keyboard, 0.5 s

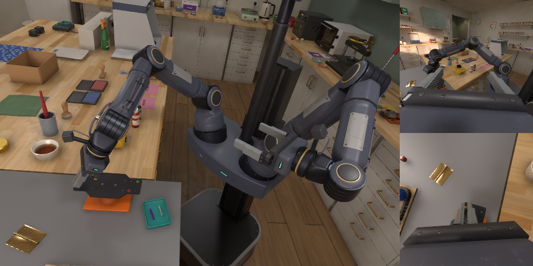R -283 614 524, -46 86 -20, -39 1 92, 5. L 186 361 512, -74 7 67, 67 3 74, 110. Camera 702, 8 59 81, 99 -14 0

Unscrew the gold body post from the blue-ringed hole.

R> a1 f1 q51 x5
